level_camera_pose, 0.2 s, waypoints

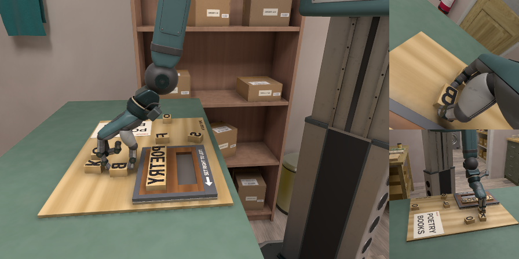R -187 325 538, 0 99 -10, -100 0 -3, 25, tips 15 17 124, 15 70 125, 7 44 67. Base. Camera 359, 0 39 92, 100 0 0
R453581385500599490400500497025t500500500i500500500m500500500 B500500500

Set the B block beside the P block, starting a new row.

R453581385499598483400500507010t501507499i501492499 B501500501
